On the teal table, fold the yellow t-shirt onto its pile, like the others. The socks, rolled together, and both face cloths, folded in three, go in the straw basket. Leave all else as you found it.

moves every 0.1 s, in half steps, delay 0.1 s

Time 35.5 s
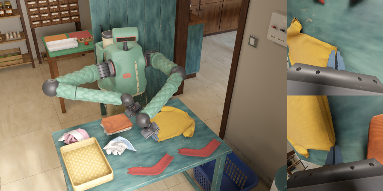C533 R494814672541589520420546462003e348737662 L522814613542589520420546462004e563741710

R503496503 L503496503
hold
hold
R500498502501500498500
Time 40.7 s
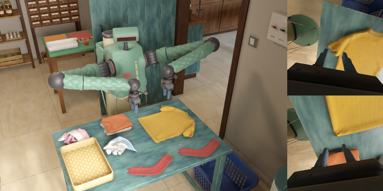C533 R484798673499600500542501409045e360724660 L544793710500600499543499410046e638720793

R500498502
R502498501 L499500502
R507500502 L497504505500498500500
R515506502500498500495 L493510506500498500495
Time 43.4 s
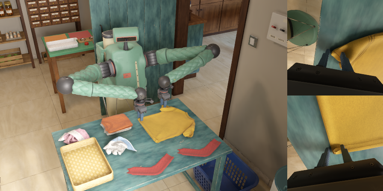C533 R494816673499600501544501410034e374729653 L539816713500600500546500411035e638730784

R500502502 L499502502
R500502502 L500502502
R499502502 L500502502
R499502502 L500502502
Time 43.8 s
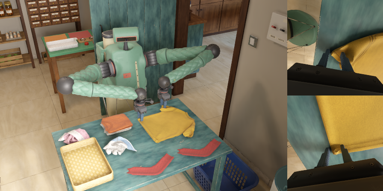C533 R494817673499600501544501410034e374729653 L539817713500600500546500411035e638730784

R500502502500500500495 L500504502500498500495
R502502500 L500504500
R501502498500500500490 L501502498500500500494
R501502498 L503502497
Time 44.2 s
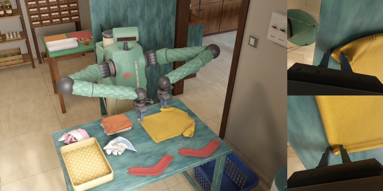C533 R494817673499600500544500410025e374729653 L539817713500600500547500412026e638730783

R501502498500500500493 L503502497500500500493
R503502495 L503502497
R503502495500500500496 L501502498500500500496
R503502495 L503502495
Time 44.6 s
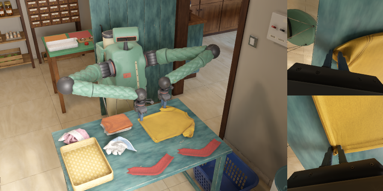C533 R495817672499600500544500410014e375730653 L539817712500600500547500412014e638730783

R501502496500500500495 L503502497500500500496
R503502495 L503502497
R503502497500500500497 L501502498500500500497
R503502495 L503502495
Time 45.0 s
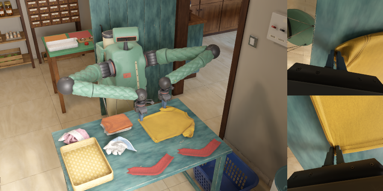C533 R495817671499600500544500410003e375730653 L540817711500600499547499412004e638731783

L503500495
R501502498
L502502500
hold
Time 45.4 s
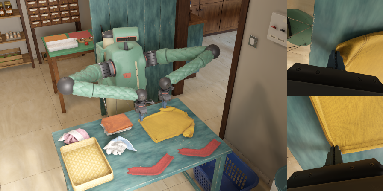C533 R496817670499600500544500410003e375730652 L540817710500600500547500412004e638731783

hold
hold
R500502500
hold
hold
hold
hold
L500500502
R500504502
hold
R500502502 L500502500
hold
hold
L500502502
hold
hold
L500500502
hold
L500502502
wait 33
R500500502 L500496502
R500498502 L503490503
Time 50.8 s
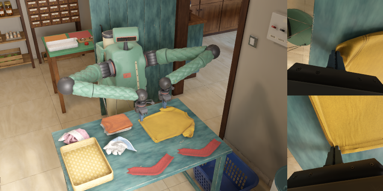C533 R496817669499600500544500410003e375730652 L540817710500600499547500412004e638731783

R500496502 L503484505
R500494502 L504478507500502500500
R500490502 L502472508
R500488502 L504466507
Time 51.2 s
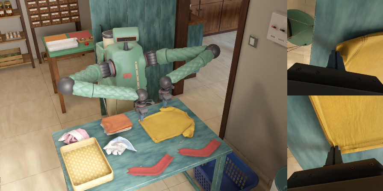C533 R496816669499600500544500410003e375730653 L541815710500600500547500412003e638730785

R500488500 L506462507500502500500
R500488500 L505460505
R502486500 L507458502e498486511
R501486498502500500500 L508458498e498484509
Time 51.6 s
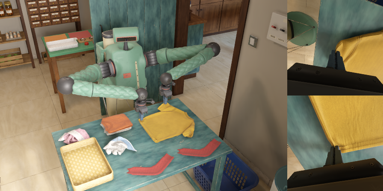C533 R496814669499600500544500410003e375729653 L542807711500600500545500411003e639727788

R503486495502500501500 L510458491502502501500e497490503
R502488493503500503500 L512460483505502503500e498494499
R504488493505500503500 L517462475505502503500
R504488493505500503500 L520464470505500503500
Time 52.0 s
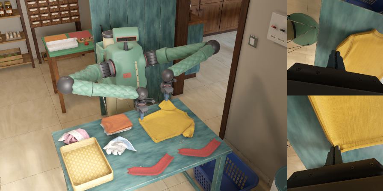C533 R496812668498600502544502410003e375728653 L544799709499600501545502411003e638724790

R504490493505500503500 L518466471505500503500
R503492495505500503500 L516474471505500503500
R503492495507500502500 L517476469507500502500
R505492495507500502500 L519478467507500502500
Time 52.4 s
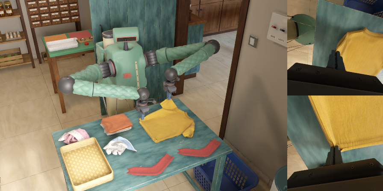C533 R497810666496600506544507410003e377729652 L548792702496600506544507411003e637723788

R504494493507502504500 L519480467507500502500e492502477
R504494493507500504500 L519482467507500504500e492504477
R504494493509500504500 L518486465507500504500e491508471
R504494493510500506500 L518490465507500504500e490512469
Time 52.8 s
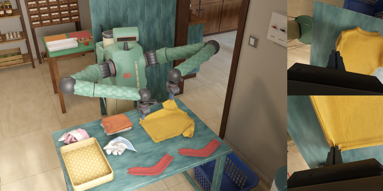C533 R498810664494599511543513411003e378729652 L552789695494599511544512411003e636723786

R504496493508500506500 L518494463507500504500e490514467
R506498492507500504500 L520498462509500504500e489518464
R506498492509500504500 L520504462509500504500e489520462
R504498491510500506500 L520510462510500506500e489522462
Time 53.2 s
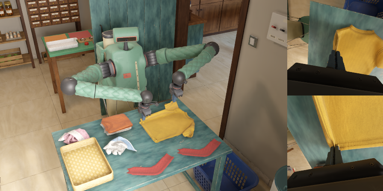C533 R499809662490598517543520412002e381730651 L556788687491598517544519412003e634724781

R504500491510500506500 L520516462510500506500e488526458
R504502493509500504500 L519518460507500504500e488526458
R504502493507500504500 L520518464507500504500e489526462
R502502493507500504500 L519520467507500504500e486528460
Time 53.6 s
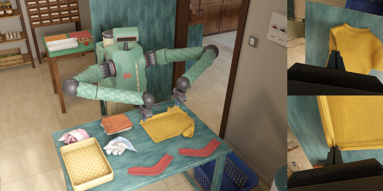C533 R501810660486596525542529414002e385731650 L561792677486596524543528414003e632729773

R503502495507500504500 L515522470507500504500e486528460
R503502495507500504500 L515524470507500502500
R503502495507500504500 L516528471507500502500
R503504495507500504500 L514532474505500503500
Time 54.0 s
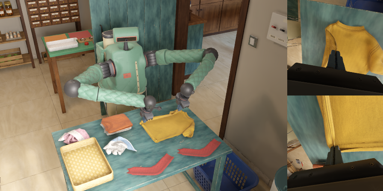C533 R501811658483594529541534415002e387732649 L564796671484594529542533415003e630732768

R501504498507500502500 L513534476505500505495
R501504498505500503500 L512534481505500503500e486530466
R501504498505500503500 L508532484505500503500e487526470
R503502497 L505528488504500501500
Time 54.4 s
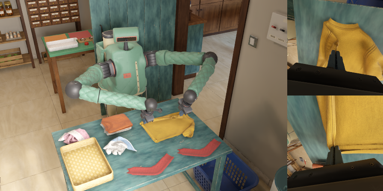C533 R502812657481592534540539417002e388734648 L567804666481592533541538417003e629737763

R504502499502500501500 L504526491502500501500
R502504500502500501500 L503524495502500501500
R500502500502500501500 L503518497502500501500
R500500502502500501500 L503516497502500501500
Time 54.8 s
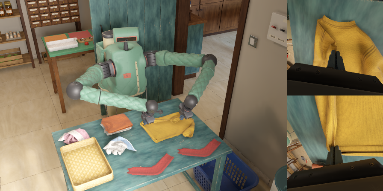C533 R502814656480591537539542418002e390735647 L568811663480591536540541418003e627742759

R500500502 L502510500
R500500502 L500506500
hold
hold
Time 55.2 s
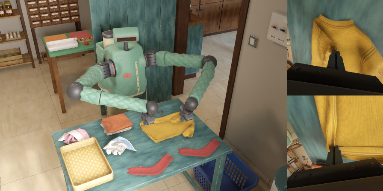C533 R502814656479590537539543418003e390736647 L568813662480591537540542418003e627743759

hold
L501498504
hold
hold
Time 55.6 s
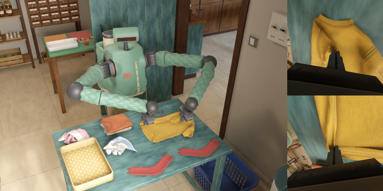C533 R502814656479590537539543418003e390736647 L568813663480591537540542418003e627743759

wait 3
R502496500500500500511 L500496500500500500511
R501494498500500500525 L501494498500500500526
R505492495 L505492495
R506492490500500500522 L508492490500500500520
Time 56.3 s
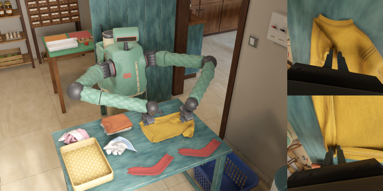C533 R503814655479590537539543419028e391736647 L568813662480591537540542418029e627743758

R510494483e526500496 L510492483e484506475
R512494474 L512492474e478504470
R517490467 L517486467
R518488463 L518482465
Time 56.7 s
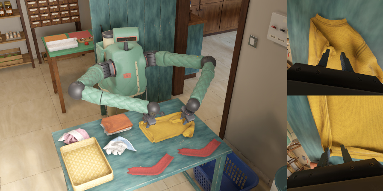C533 R505813651479590538539543419035e393735647 L570812657480591537540542419035e625742756

R517484469496500499500 L514476472498500499500
R511478479493500498500 L508476482493500498500
R511470479491500496500 L506470484488500495500
R514466472488500493500 L507462480488500493500
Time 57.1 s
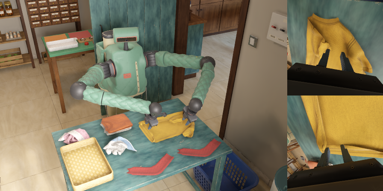C533 R508810644480591535540540417035e396734647 L573808651481592534540539417035e623741753

R517468467486500493500 L508462475486500493500e484484485
R518472465486500493500 L507468471486500493500e484488485
R518478465486500493500 L509478471485500491500e484492483
R518484463486500493500 L509484471485500491500e483496480
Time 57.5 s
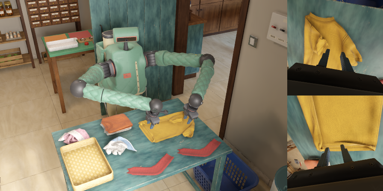C533 R512804636486596525542529414035e397730648 L575801645486596524542528414035e621736753

R518490463486500493500 L511488469486500493500
R520492462486500493500e522502497 L511492469486500493500
R520494462486500493500e524498498 L510496467486500493500
R520494462486500493500 L510496467486500493500
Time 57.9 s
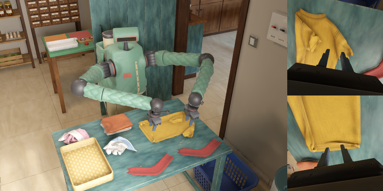C533 R515802628490598517543520412035e398729648 L577799638491598516543518412035e619734752

R519494460486500493500 L512496464488500493500
R519496460485500491500 L511494462488500493500
R519496458485500491500 L511496462486500493500e479506472
R519496458486500493500 L511496462486500493500
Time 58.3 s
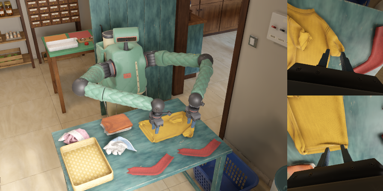C533 R519802620495600508543509410035e400729648 L579799630496600507544508411035e617734749

R517496467488500495500 L509494469488500495500
R513498478493500496500 L507498478493500496500
L504498491
R504496499
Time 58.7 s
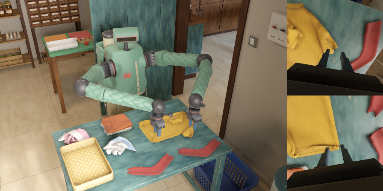C533 R522802613499600501544501410035e401729648 L581799624500600501544501410035e615733747

hold
hold
R499502502 L500502502498502500500
R496506501 L500508502498506500497
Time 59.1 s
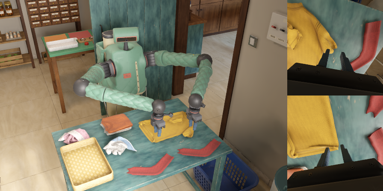C533 R522802613499600501544501410035e402729648 L581799624500600500544500410035e615733747

R496512501 L500516502500510500500
R494516501 L501520504500512500500
R494520501 L499524504500512500500
R494520501 L499524504500512500497
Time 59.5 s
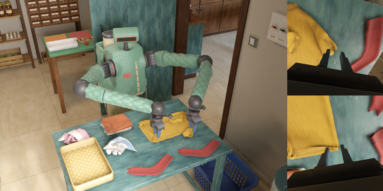C533 R521806613499600501544501410035e401730647 L581803624500600500538500407032e615736746

R499520502 L499526504500508500500e492524483
R499520502e517514494 L501526504500506500500e490522484
R499522502 L500526502
R501520504 L500524502
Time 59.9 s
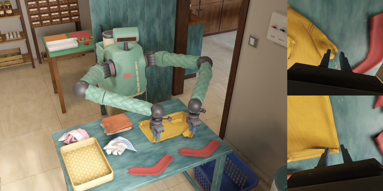C533 R521811612499600501544501410035e401732647 L581809624500600500532500405029e616738746

R501522504 L500524502
R500520502 L500522502
R500514502 L500518502
R500508502 L501510504
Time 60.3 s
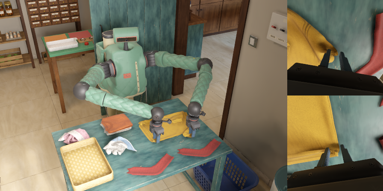C533 R521816613499600501544501410035e401735646 L581815624500600500532500405029e616742745

L501504504
hold
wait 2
R500498502
R500500502 L499500502
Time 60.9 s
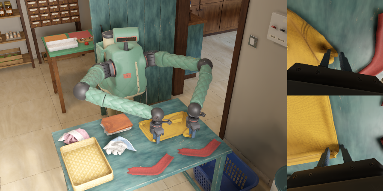C533 R521816613499600501544501410035e401735646 L581816624500600500532500405029e616742745

R500502502 L499502502
R499504502 L500504502
hold
R500502502 L500502502
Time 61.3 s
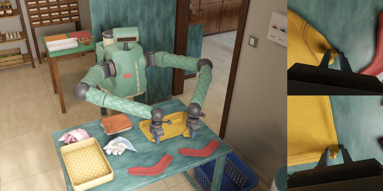C533 R521817613499600501544501410034e401735646 L581817624500600500532500405029e616743745

R501502504498500500494 L499502504500500500496
R499502506 L499502506
R498502509500500500489 L499502506498500500496
R496502509 L499502506498500500494
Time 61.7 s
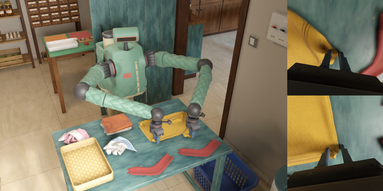C533 R521817613499600500544501410025e401735646 L580817624500600500532500405022e616743745

R498502507500500500493 L499502506500500500493
R498502507 L500502508
R498502507498500500496 L500502508500500498497
R496502509 L500502508
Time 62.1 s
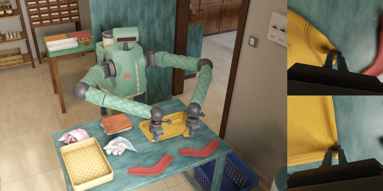C533 R520817614499600501544501410014e400735646 L580817625500600500532500405012e617743746

R498502509500500500496 L500502508500500500497
R498502509 L500502508
R498502507500500500497 L499502506500500500497
R496502509 L498502509
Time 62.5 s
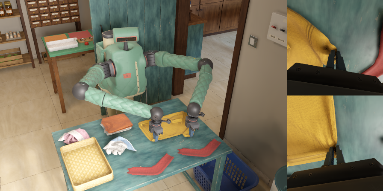C533 R520817615499600500544501410004e400735646 L580817626500600500532500405003e618743746

hold
hold
R499502504
L501502504500498500490
hold
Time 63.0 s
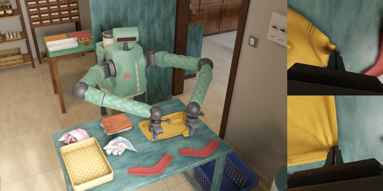C533 R519817616499600500544500410004e399735646 L580817627500600500532500405003e618743747

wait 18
L501504504
hold
L501502504
hold
hold
hold
hold
hold
hold
R499504504
hold
R499502504
hold
L503504503
hold
L501502504
hold
hold
hold
hold
hold
hold
hold
hold
hold
L503504503
hold
L501502504
hold
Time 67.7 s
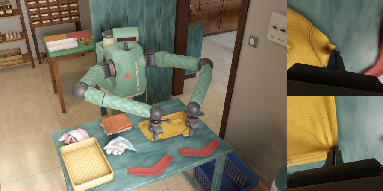C533 R519817616499600500544500410004e399735646 L580817627500600500533500406003e618743747

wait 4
R501500504 L503498503
R499498504 L505494503
R499496504 L505488503
R499494504 L505480503
R499490506 L505472503500498500500
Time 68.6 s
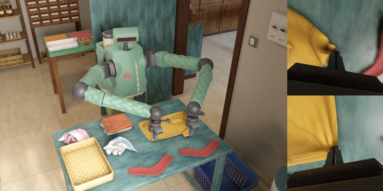C533 R519816616499600500544501410004e399735646 L580815627500600500533500406003e618742747

R499488506 L505468505500496500500
R499486504 L505466505
R499486504 L507462504500498500500
R499486506 L506458507498496500500e492490494
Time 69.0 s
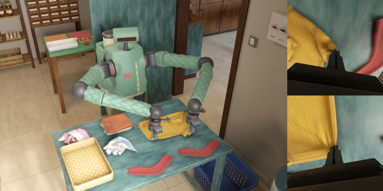C533 R519815616499600500544501410004e398734647 L581810627500600500534500406003e618741748

R500488508 L504458509e493484498
R498488509498500499500 L500458516498496499500e498490500
R498488507 L496458524498494499500e501488506
R496490509495500497500 L493460531497494497500e505488511
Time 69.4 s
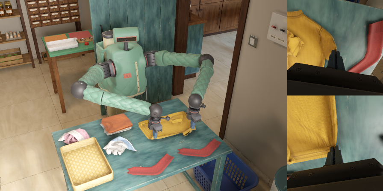C533 R518813617500600499543499410004e397733647 L581800630500600499538498407003e620734752

R497490511495500497500 L492462533495496497500e508488515
R496490509495500497500 L490466533495496497500
R498490507495500497500 L490470533496496499500
R496492509493500498500 L488476536496496499500
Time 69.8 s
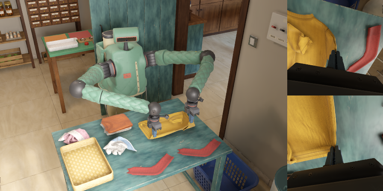C533 R518811619502600496543496410004e395732648 L579794635503600496540495409003e622730756

R497492511493500498500 L488476536493496498500
R498492509493500496500 L486478536493496496500
R498494509493500496500 L485482539491496496500e511490520
R496494509491500496500 L483486539491498496500e511492520
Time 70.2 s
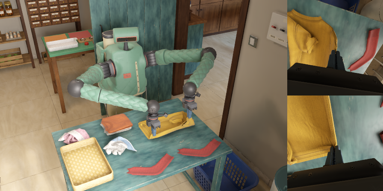C533 R517810620505600492543490410004e392731648 L577790642505599491543490410003e625727763

R497494511491500496500 L483486541491498496500e512492522
R497496511491500496500 L483492541493498496500
R497498511491500496500 L483494539493498496500
R496498509490500494500 L485500539491500496500
